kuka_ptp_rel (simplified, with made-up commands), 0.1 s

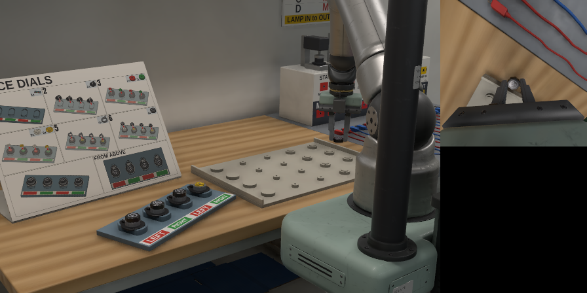R joints 26 48 -17 86 17 49 4, 513 -362 35, 1 0 -100, -80 -60 0, 27. Torso joints 508. Base. Camera -608 863 507, 77 -56 -29, -59 -81 0

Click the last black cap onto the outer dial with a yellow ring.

PTP_REL {A1 -1.45, A2 -2.03, A3 -0.04, A4 2.41, A5 -0.54, A6 -0.06, A7 0.28}
GRIP(14.6)
